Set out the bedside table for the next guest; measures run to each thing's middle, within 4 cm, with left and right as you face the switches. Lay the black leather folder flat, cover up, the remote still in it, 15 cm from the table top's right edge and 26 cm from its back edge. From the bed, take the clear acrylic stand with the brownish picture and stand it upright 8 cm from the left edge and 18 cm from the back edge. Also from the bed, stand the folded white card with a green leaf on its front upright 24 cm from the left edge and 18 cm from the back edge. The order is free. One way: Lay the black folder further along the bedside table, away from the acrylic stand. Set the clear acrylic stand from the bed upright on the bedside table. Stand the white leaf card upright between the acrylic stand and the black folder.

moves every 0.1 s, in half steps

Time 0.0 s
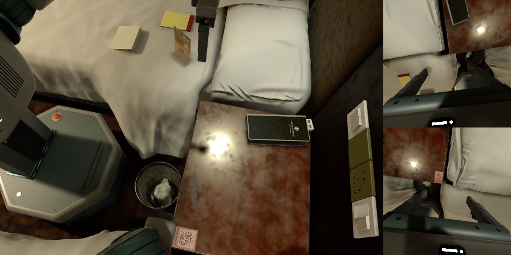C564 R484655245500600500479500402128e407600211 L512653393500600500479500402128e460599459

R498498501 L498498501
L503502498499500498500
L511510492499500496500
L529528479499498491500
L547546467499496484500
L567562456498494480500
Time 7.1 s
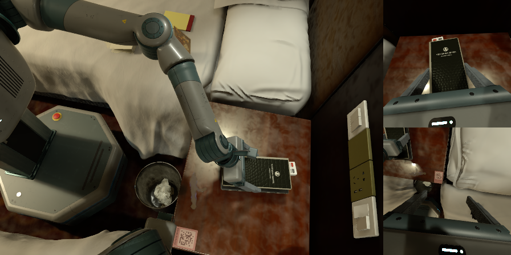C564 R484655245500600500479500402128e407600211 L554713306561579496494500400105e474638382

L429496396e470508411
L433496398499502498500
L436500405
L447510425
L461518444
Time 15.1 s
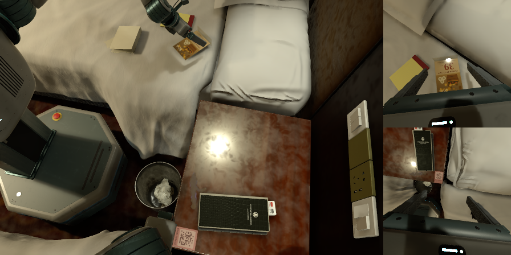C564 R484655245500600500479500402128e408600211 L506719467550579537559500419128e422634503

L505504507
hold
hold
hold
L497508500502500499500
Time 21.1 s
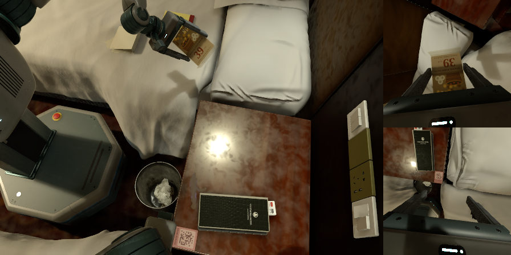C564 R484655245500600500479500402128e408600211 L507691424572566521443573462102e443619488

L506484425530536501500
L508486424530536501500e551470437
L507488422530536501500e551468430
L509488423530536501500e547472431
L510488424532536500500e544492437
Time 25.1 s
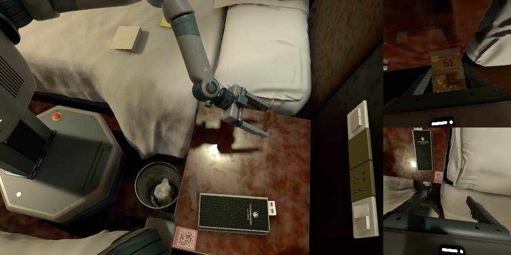C564 R484655245500600500479500402128e407600211 L569711355585550482520500598102e476633430

hold
L500500503
L500504503
L498510501
L498512501
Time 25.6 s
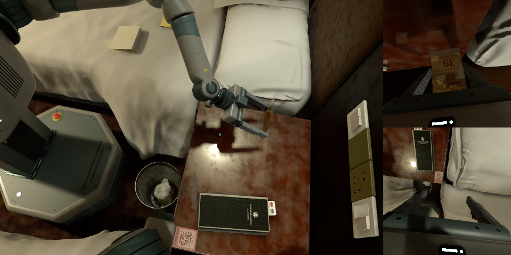C564 R484655245500600500479500402128e407600211 L570712355585550483520500598102e476634430

L497512500
L498498501
hold
hold
hold
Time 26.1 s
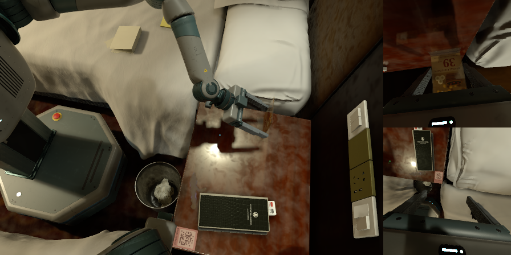C564 R484655245500600500479500402128e407600211 L570712355585550482520500598102e476634430

hold
hold
L498498501500500500524
hold
hold
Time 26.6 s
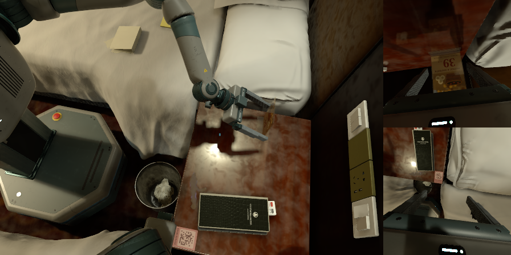C564 R484655245500600500479500402128e407600211 L570712355585550482520500598126e476634430

hold
hold
hold
hold
L487490502
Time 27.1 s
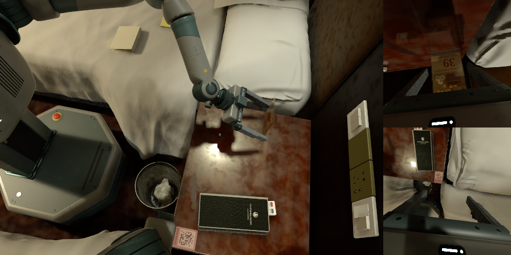C564 R484655245500600500479500402128e407600211 L570712355585550482520500598126e476634430

L473482507
L446468513
L422456521
L399446527501500502500
L388442532499498506500
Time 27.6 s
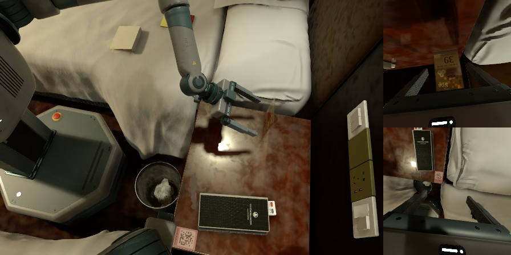C564 R484655245500600500479500402128e407600211 L557706358585550482520500598126e474629439

L384452540499494516500e478440559
L388464549497490527500
L394478555496488537500
L402486559495486542500
L406492561495484545500
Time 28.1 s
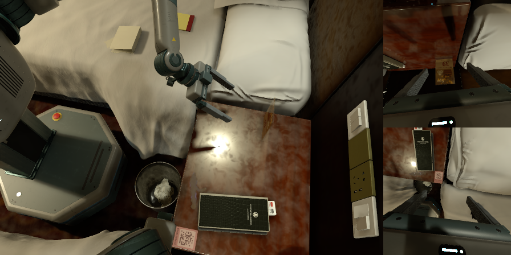C564 R484655245500600500479500402128e407600211 L534698368575565486513506599126e468616452

L407492563496484547500
L405494567495482545500
L405496574495480545500e461464556
L403500585494476543500e455474565
L405504594494472541500e452484570
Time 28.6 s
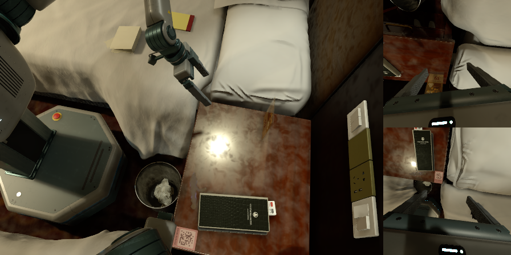C564 R484655245500600500479500402128e407600211 L513698383551585491496512599126e459608465

L405508601495470538500e446496577
L407512607495468535500e441512583
L413514612496468532500e433536593
L415516616496466529500e427546595
L418518616495466528500
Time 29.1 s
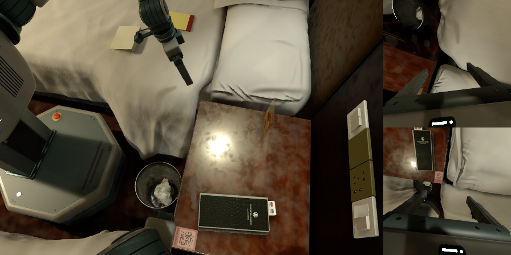C564 R484655245500600500479500402128e407600211 L494700405530595497470513595126e444612484

L417518615496464525500
L416516613497464524500
L413516610498464521500
L411514606497462519500
L407514604497462517500
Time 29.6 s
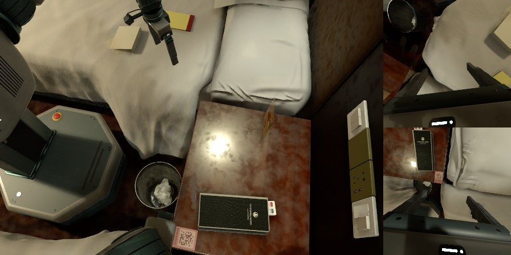C564 R484655245500600500479500402128e407600211 L475704430514599499444509582126e422622503

L405512601499460516500
L404512599499460513500
L401512596500458510500
L399512593500458510500
L397510590500458507500
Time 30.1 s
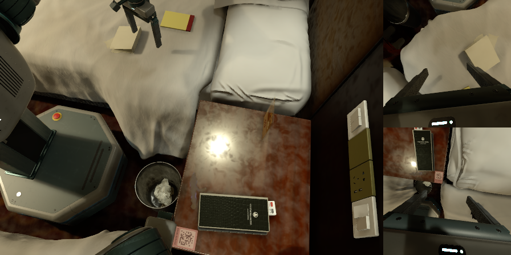C564 R484655245500600500479500402128e408600211 L454707451506600499421505561126e392637514

L396508588500458507500e349572515
L393508587502456506500e344572504
L394510586501456504500e347564490
L401520582501460504500e355552482
L411530572501466504500e373540476
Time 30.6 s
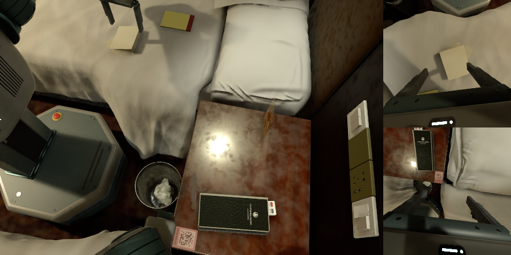C564 R484655245500600500479500402128e408600211 L431710470502600500405502532126e357652514

L430546557501476504500e396530477
L448556541502484503500e427522480
L468554527
L481542515
L490524507
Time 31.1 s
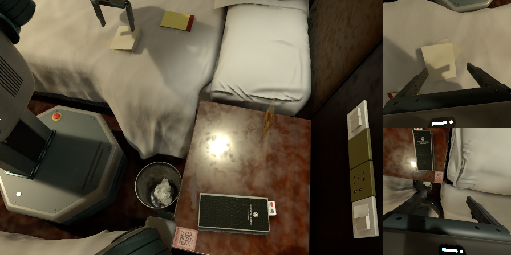C564 R484655245500600500479500402128e408600211 L420721478500600500402500521126e341657510

L496510501
hold
hold
hold
hold
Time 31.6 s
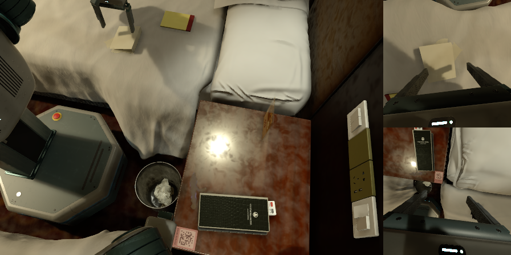C564 R484655245500600500479500402128e408600211 L419722479500600500402500521126e341657510

hold
hold
L499498498
hold
hold
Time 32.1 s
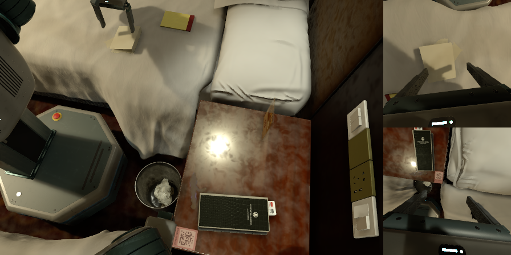C564 R484655245500600500479500402128e408600211 L420722479500600500402500521126e341657510

L500500500
L502506499
L503510500
L503510500
L503510500499502498500
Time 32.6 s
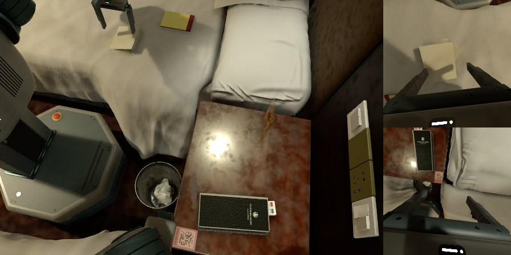C564 R484655245500600500479500402128e408600211 L420724479500600501402500521126e341657510

L504510499e506508498
L504512499
L504512499
L503512500
L500512500
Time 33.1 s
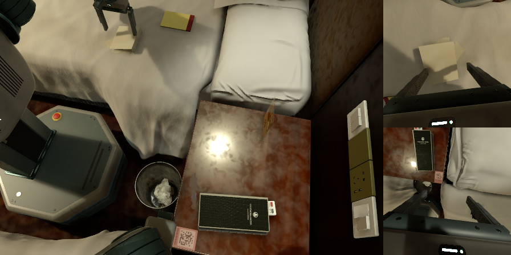C564 R484655245500600500479500402128e408600211 L421727479500600500402500522126e342658510

L499512498
L499512498
L499512498
L497496500
L497494500
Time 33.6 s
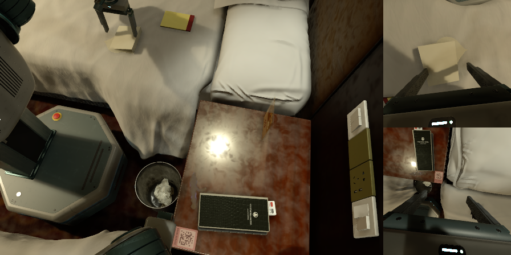C564 R484655245500600500479500402128e408600211 L421729479502600500402502522126e341658510

hold
hold
hold
hold
L497500500
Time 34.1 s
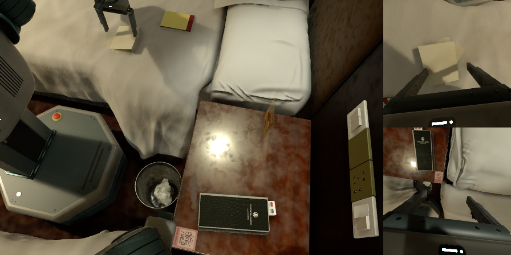C564 R484655245500600500479500402128e408600211 L421728479501600500402501522126e342657510

L498502501500500503500
L500504500
L504504499
L509504499
L512504496
